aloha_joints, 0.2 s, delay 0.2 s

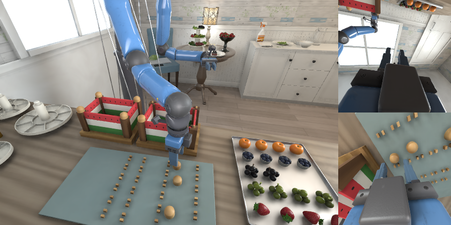R joints 27 34 57 0 -91 -37, 570 -463 68, 0 0 -100, 17 -99 0, 48. L joints 22 -13 101 90 -80 89, 453 130 202, 54 -84 0, 84 54 0, 24. Torso joints 765. Base. Camera 768 -806 539, -46 68 -57, 83 55 -1
[0.386, -0.223, 1.771, 1.573, -1.390, 1.548, 0.25, 0.468, 0.585, 0.993, -0.001, -1.581, -0.640, 0.51, 0.765, 0.000, 0.000, 0.000]

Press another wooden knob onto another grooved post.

[0.386, -0.223, 1.772, 1.573, -1.391, 1.547, 0.25, 0.468, 0.617, 0.815, -0.001, -1.435, -0.639, 0.51, 0.765, 0.000, 0.000, 0.000]
